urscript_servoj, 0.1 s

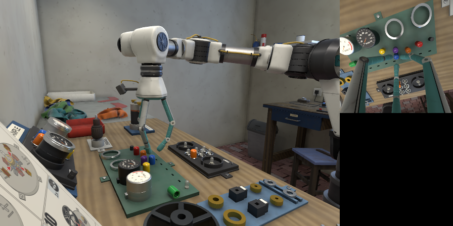R joints 105 38 -100 78 -82 87 -13, 626 -162 909, 0 0 -100, -61 -79 0, 26, tips 0 -19 200, 17 10 200, -17 10 200. Torso joints 278. Camera 746 386 1126, -30 -93 -20, -95 30 1
servoj([1.8346, 0.6562, -1.7453, 1.3644, -1.4344, 1.5265, -0.2213])
rq_move(217)
set_thumb([0.000, -0.019, 0.200])
set_index([0.017, 0.010, 0.200])
set_middle([-0.017, 0.010, 0.200])
set_torso([0.278])

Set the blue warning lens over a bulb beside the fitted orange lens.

servoj([1.8268, 0.6561, -1.7481, 1.3657, -1.4404, 1.5191, -0.2198])
set_thumb([0.000, -0.020, 0.200])
